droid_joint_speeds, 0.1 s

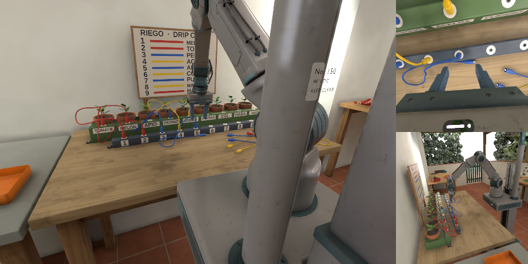R joints -24 37 -32 101 28 44 -21, 604 10 101, 11 1 -99, 0 -100 0, 56. Torso joints 507. Base. Camera -228 299 367, 88 -30 -36, -32 -95 1

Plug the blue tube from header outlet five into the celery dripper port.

[0.14, 0.23, 0.02, -0.20, 0.00, 0.28, 0.08, 0.45, 0.000, 0.000, 0.000, 0.00]
